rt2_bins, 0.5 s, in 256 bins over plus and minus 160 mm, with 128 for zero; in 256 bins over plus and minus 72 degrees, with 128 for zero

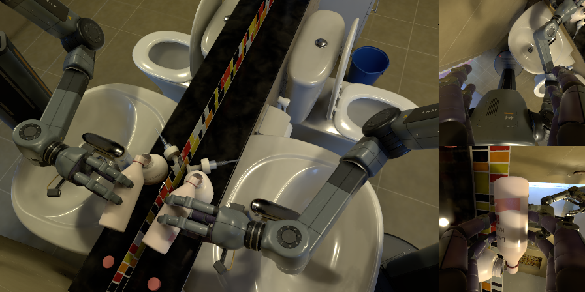R 693 -407 132, 76 -62 -19, 20 -6 98, 54, tips 22 -36 175, 22 37 176, -22 36 175, -22 -37 175. L 367 -52 523, 0 0 -100, 0 -100 0, 151, tips 22 88 176, 22 -88 176, -22 -88 176, -22 88 176. Camera 647 -156 856, -14 -46 -88, -93 37 -4

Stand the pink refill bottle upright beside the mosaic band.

0 128 128 123 123 134 128 189 128 128 128 128 128 128 128 128 128 128 128 128 128 128 128 128 128 128 0 128 128 128 128 128 128 128 128 128 128 128 128
